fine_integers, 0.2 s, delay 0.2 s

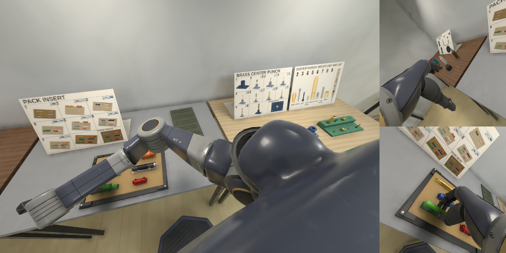R 465 131 58, 0 0 -100, 89 -45 0, 8, tips 15 34 124, 23 58 125, 6 57 125, -10 43 56, -22 42 51. L 484 427 254, 33 18 -93, -82 -43 -37, 96, tips 15 12 123, 21 -106 124, 4 -106 125, -13 -107 122, -28 -104 102. Base. Head -40 48. Camera 94 -49 625, 51 -43 -74, -64 -77 0
46534,13065,5843,-26771,-16403,40,843,1451,3405,12394,2349,5762,12508,559,5735,12529,-1047,4286,5597,-2175,4173,5091,48407,42706,25380,-23996,14434,-2758,9600,1505,1198,12309,2111,-10566,12424,401,-10619,12530,-1255,-10691,12154,-2815,-10436,10222,0,0,0,-6974,8368

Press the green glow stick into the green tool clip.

46618,12878,5832,-26771,-16404,41,0,1624,5820,11396,2138,4594,12034,516,4474,11870,-1071,4310,5579,-2128,4172,5077,48413,42687,25386,-23985,14434,-2734,9600,1501,1197,12309,2112,-10566,12424,401,-10619,12530,-1257,-10691,12154,-2816,-10436,10223,8,-5,-3,-6968,8367
